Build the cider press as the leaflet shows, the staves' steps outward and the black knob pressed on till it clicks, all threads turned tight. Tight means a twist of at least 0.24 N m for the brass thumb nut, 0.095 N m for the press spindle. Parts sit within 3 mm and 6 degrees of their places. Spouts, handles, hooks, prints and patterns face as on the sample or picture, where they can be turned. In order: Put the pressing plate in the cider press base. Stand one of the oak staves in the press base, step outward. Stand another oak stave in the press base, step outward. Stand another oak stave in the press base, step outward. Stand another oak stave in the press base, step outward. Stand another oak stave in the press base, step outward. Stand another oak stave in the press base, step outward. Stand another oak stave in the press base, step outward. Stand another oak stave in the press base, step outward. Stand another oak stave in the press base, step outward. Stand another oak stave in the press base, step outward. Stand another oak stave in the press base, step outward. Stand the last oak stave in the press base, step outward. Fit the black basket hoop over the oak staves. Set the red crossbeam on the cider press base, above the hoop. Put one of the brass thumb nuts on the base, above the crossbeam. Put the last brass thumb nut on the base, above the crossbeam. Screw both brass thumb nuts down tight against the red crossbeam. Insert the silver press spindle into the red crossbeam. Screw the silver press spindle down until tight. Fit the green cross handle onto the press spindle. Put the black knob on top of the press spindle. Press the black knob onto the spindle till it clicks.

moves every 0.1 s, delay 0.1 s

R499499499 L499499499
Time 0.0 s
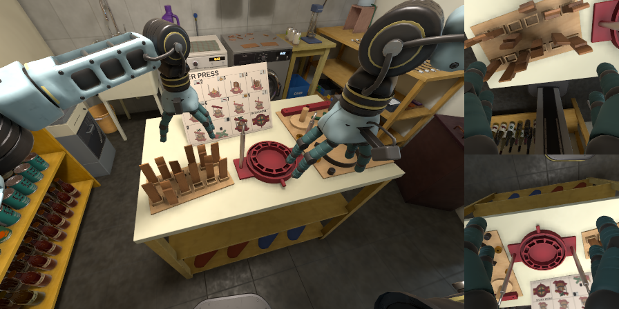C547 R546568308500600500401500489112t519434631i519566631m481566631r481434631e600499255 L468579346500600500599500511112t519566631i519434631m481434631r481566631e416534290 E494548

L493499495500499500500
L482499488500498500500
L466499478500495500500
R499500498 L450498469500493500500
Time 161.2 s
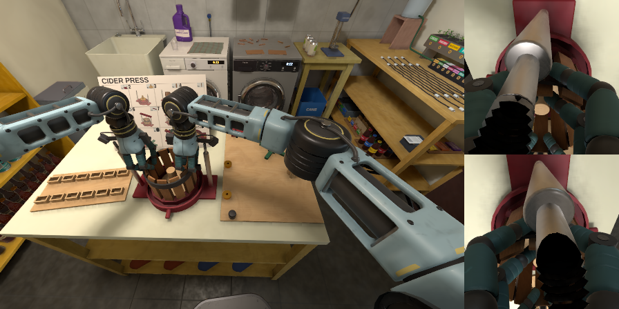C547 R464610341491600497498497400012t519486630i519514631m481514631r481487631e536555305 L430610342508600496503504600013t519514630i519485630m481488630r481512630e392546276 E494548

R507474499t500488500i500512500m500512500r500488500 L501465499m500498501
R517468498t500479500i500522500m500522500r500478500 L501447499
R533471498t500481500 L501433498t500501500m500499500r500501500
R552481498499500500500i500513500m500513500 L500424498m500499500
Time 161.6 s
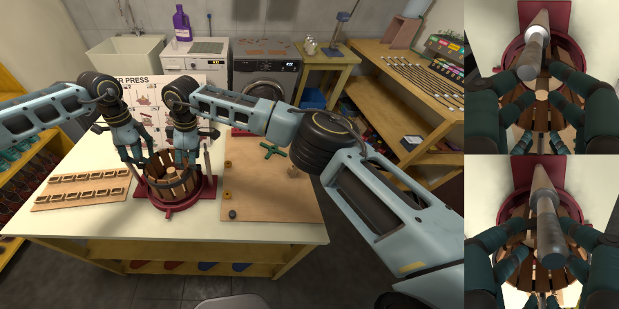C547 R467603341491600497498497400040t519471631i519528631m481527631r481473631e539552306 L430599342508600496503504600014t519515631i519485631m481485631r481515631e392543275 E494548

R566492498 L491425496500498501500i500499500
R573499497 L473435491500494502500
R575501494 L453453486500490503500
R574502489 L435477481500487503500
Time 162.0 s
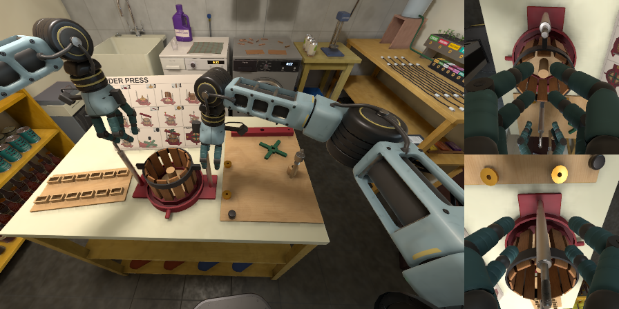C547 R486599340490599497498497400055t519464631i519536631m481536631r481464631e557551308 L425576340507600497499504600016t519516631i519484631m481485631r481516631e391535274 E494548

R571501483 L426496479501485504500e475502468
R567502476 L422507478501484504500e475506466
R558502473 L422511478501484504500
R545502474 L423511479501484504500
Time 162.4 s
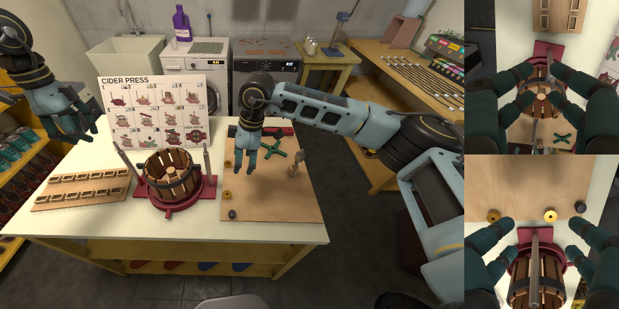C547 R509600335490599497497497400056t519464631i519536631m481536631r481464631e581553304 L401573335504600499482502598016t519516631i519484631m481485631r481516631e384534263 E494548

R530501479 L430511481501486504500
L443510484501488504500
L460508488500492503500
L478505493
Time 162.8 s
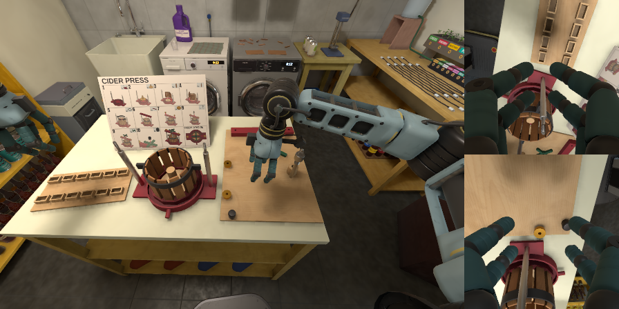C547 R519600330490599497497497400056t519464631i519536631m481536631r481464631e593553299 L379576329501600500467500595016t519516631i519484631m481485631r481516631e378538255 E494548

hold
R502500499
hold
hold
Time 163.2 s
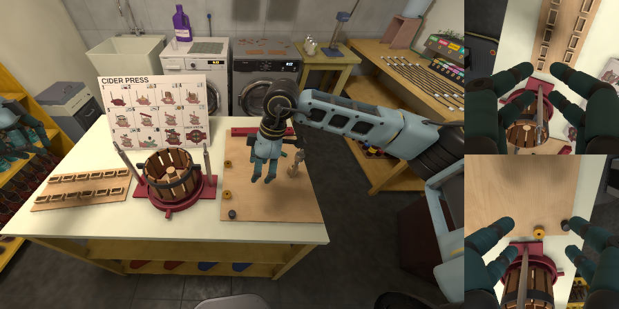C547 R519600329491600496498496400056t519464631i519536631m481536631r481464631e593553299 L375577328500600500465500594016t519516631i519484631m481485631r481516631e377538253 E494548

hold
hold
L501499499
R502500499
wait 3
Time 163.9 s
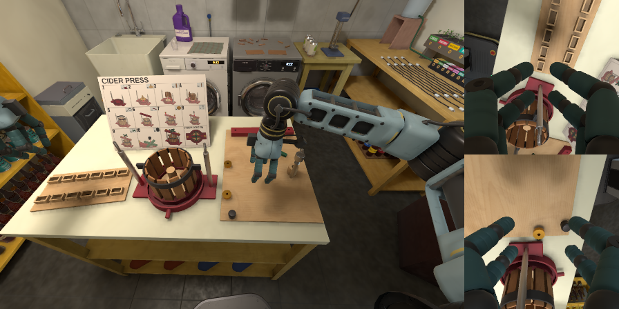C547 R519600329491600496498496400056t519464631i519536631m481536631r481464631e593553299 L375577328500600500465500594016t519516631i519484631m481485631r481516631e377538253 E494548

hold
B497501507
B492502519
B486503535
B480503549
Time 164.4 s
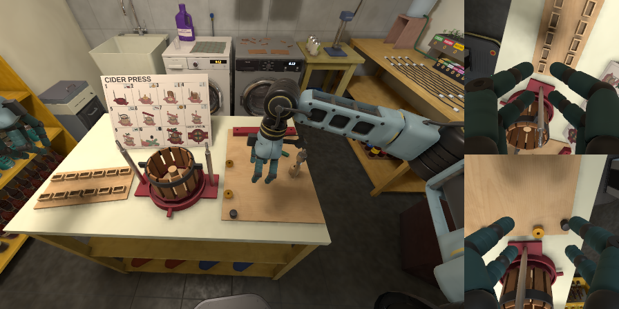C547 R519601329491599496498496400056t519464631i519536631m481536631r481464631e593553297 L375577328500600500465500594016t519516631i519484631m481485631r481516631e376538252 E494548

B475504561
B471504570
B469505576
B468505578
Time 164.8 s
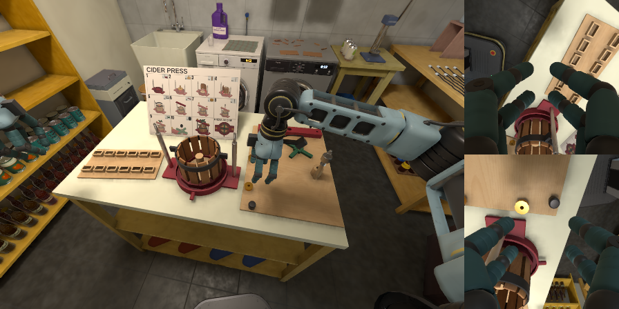C547 R519600329491600496498496400056t519464631i519536631m481536631r481464631e594553298 L375577328500600500465500594016t519516631i519484631m481485631r481516631e377538252 E494548

B469505576
B471504570
B475504562
B479503551
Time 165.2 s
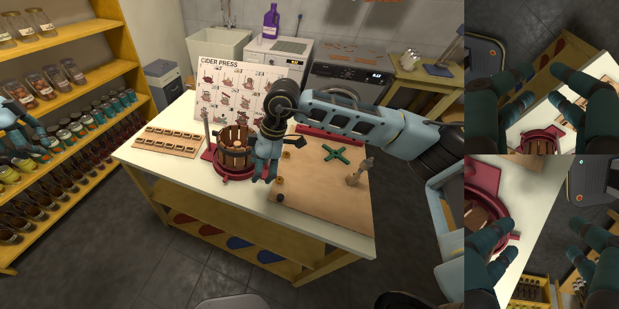C547 R519600329491600496498496400056t519464631i519536631m481536631r481464631e594553299 L376577328500600500465500594016t519516631i519484631m481485631r481516631e378539253 E494548

B485502538
B491501523
B497500511
B502496512
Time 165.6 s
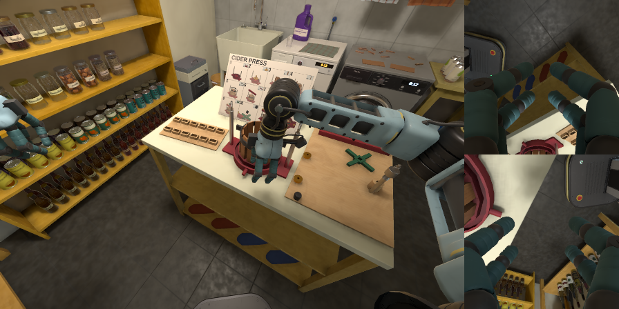C547 R519600330491600496498496400056t519464631i519536631m481536631r481464631e594553300 L376577329500600500465500594016t519516631i519484631m481485631r481516631e378539254 E494548

B506491524
B509485540
B512481553
B514477564
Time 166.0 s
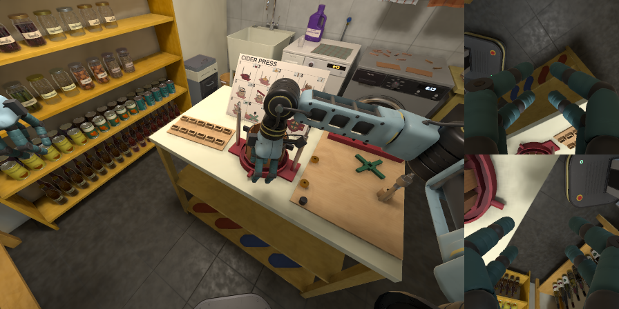C547 R519600330491600496498496400056t519464631i519536631m481536631r481464631e594553299 L376577328500600500465500594016t519516631i519484631m481485631r481516631e377538253 E494548

B516474572
B517472576
B518472577
B517473575
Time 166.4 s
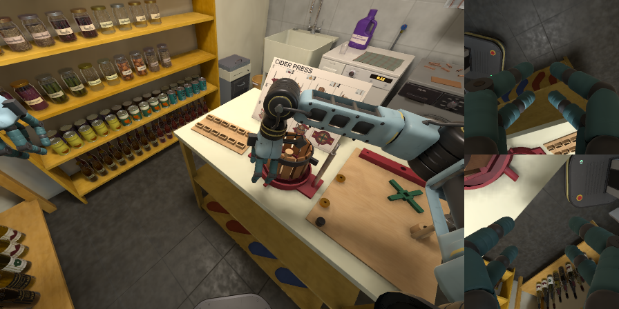C547 R519600329491600496498496400056t519464631i519536631m481536631r481464631e593553299 L375577328500600500465500594016t519516631i519484631m481485631r481516631e377538253 E494548

B516475569
B514478560
B511483548
B507488534
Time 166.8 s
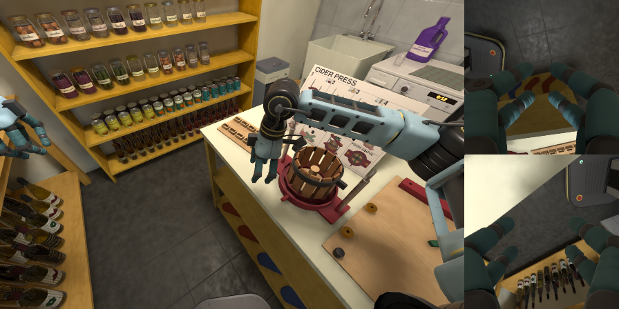C547 R519600329491600496498496400056t519464631i519536631m481536631r481464631e593553298 L375577328500600500465500594016t519516631i519484631m481485631r481516631e377538253 E494548

B504493519
hold
hold
hold
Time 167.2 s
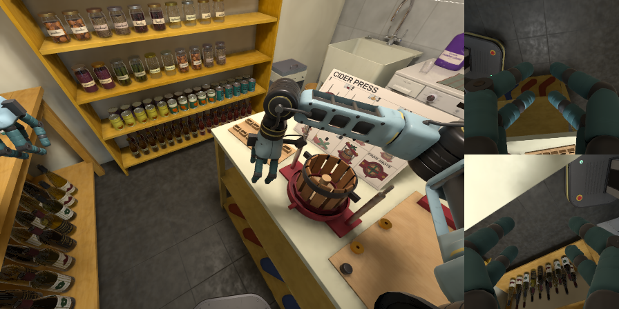C547 R519600329491600496498496400056t519464631i519536631m481536631r481464631e593553298 L375577328500600500465500594016t519516631i519484631m481485631r481516631e377538252 E494548

hold
hold
E498500
E482499
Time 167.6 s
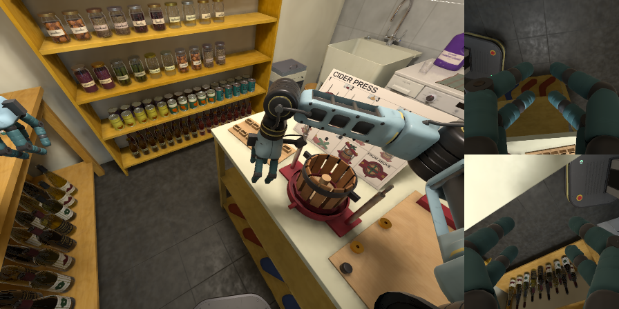C547 R519600329491600496498496400056t519464631i519536631m481536631r481464631e593553299 L375577328500600500465500594016t519516631i519484631m481485631r481516631e377538253 E494548

E452498
E418497
E391496
E381495
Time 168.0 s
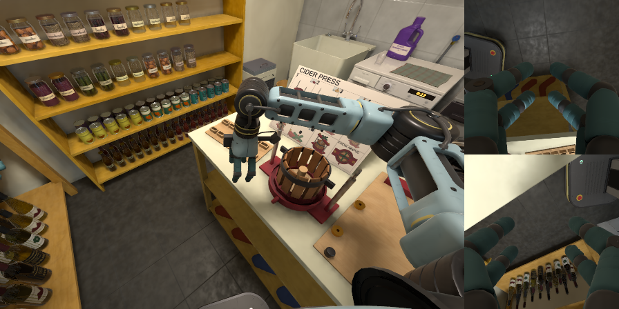C547 R499601331492600494518496402056t519464631i519536631m481536631r481464631e578553316 L358577301500600500447500585016t519516631i519484631m481485631r481516631e375539228 E482547

E391496
E420497
hold
hold
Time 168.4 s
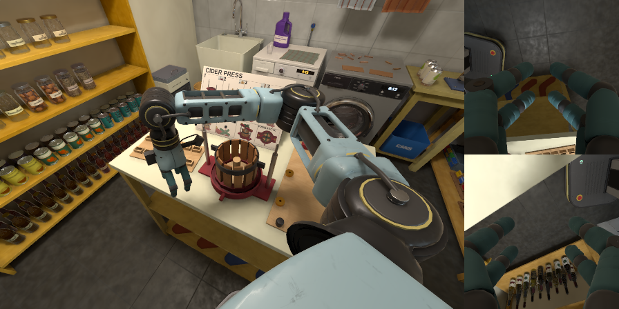C546 R457601322495600492557496418056t519464631i519536631m481536631r481464631e535554341 L341578236500600500417500555016t519516631i519484631m481485631r481516631e387539177 E458546

hold
hold
hold
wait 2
R504487502
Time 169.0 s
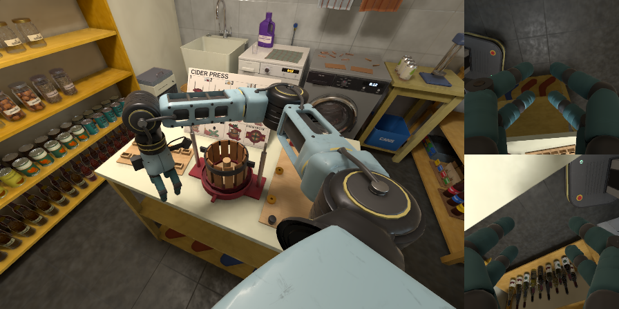C546 R453601320495600491560496420056t519464631i519536631m481536631r481464631e530554342 L341578230500600500414500552016t519516631i519484631m481485631r481516631e389539172 E455546

R508476507500502500500
R521473523500505500500
R535480539500508499500
R547492552500511499500
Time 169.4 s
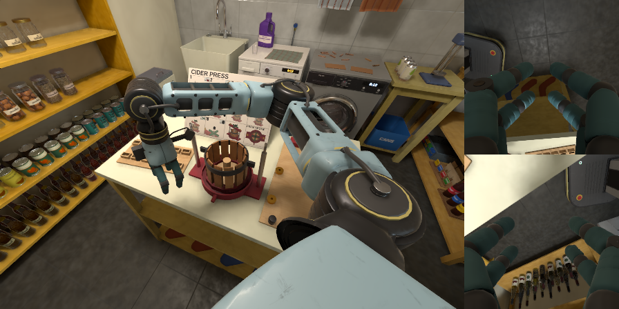C546 R456595324495600492558496419056t519464631i519536631m481536631r481464631e532552343 L341578230500600500414500552016t519516631i519484631m481485631r481516631e389539172 E455546

R554501558501512498500
R559508557501513498500
R563511554501514498500
R567511548501514498500
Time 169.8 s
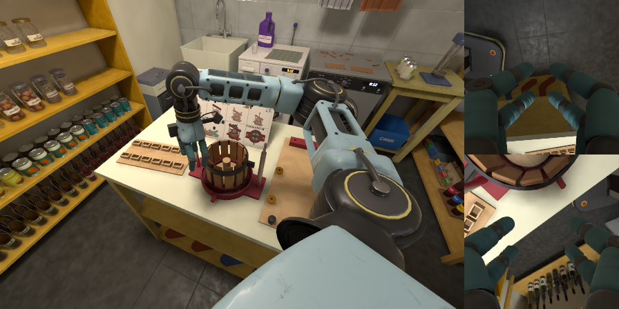C546 R473595342495600492546495411056t519464631i519536631m481536631r481464631e549552342 L341578230500600500414500552016t519516631i519484631m481485631r481516631e389539172 E455546

R570511543501514498500
R573511539501514498500
R575511536501514498500
R576511534501514497500
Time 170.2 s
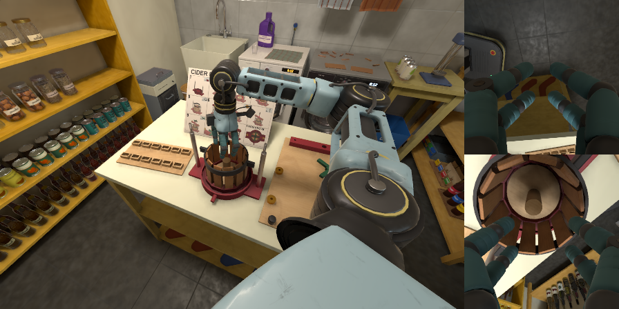C546 R496598357496600494531495405056t519464631i519536631m481536631r481464631e568552336 L341578230500600500414500552016t519516631i519484631m481485631r481516631e389539172 E455546

R577511531501514497500
R578511529501514497500
R578511528502514498500
R578511527502514498500e529496472
